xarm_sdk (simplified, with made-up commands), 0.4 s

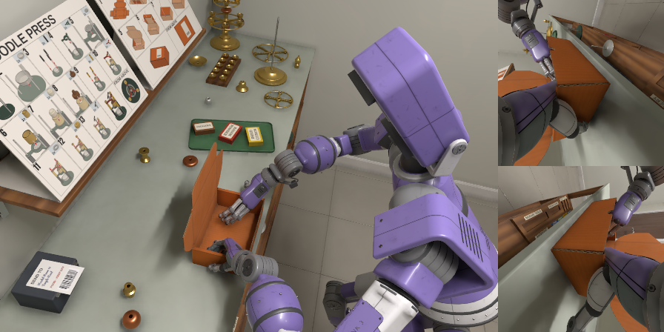R 510 -126 24, 72 -17 -68, 13 99 -11, 96, tips 15 -36 107, 21 129 108, 4 130 109, -13 128 107. L 505 111 21, 71 15 -69, -12 99 9, 7, tips 15 -37 123, 21 -60 125, 4 -60 125, -13 -59 122. Base. Camera 326 689 1000, 13 -71 -69, -96 -26 8
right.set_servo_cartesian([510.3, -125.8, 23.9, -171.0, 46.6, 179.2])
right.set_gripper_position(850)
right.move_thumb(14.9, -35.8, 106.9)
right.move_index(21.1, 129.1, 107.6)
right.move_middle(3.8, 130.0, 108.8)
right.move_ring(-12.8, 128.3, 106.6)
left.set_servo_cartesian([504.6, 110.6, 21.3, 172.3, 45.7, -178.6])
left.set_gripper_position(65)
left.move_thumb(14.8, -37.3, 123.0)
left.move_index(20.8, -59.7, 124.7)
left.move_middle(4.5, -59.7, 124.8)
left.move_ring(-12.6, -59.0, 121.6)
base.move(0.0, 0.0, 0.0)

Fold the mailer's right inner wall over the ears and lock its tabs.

right.set_servo_cartesian([501.1, -125.4, 85.5, -176.4, 37.6, 177.2])
right.move_thumb(14.9, -20.8, 117.7)
right.move_index(21.1, 109.8, 121.9)
right.move_middle(3.8, 111.9, 122.3)
right.move_ring(-12.7, 108.9, 120.2)
left.set_servo_cartesian([505.9, 114.3, 19.2, 171.5, 46.6, -178.9])
left.set_gripper_position(95)
left.move_thumb(14.7, -36.2, 123.1)
left.move_index(20.8, -61.2, 124.8)
left.move_middle(4.5, -60.8, 124.8)
left.move_ring(-12.6, -61.7, 121.7)
base.move(0.1, 0.0, 0.0)
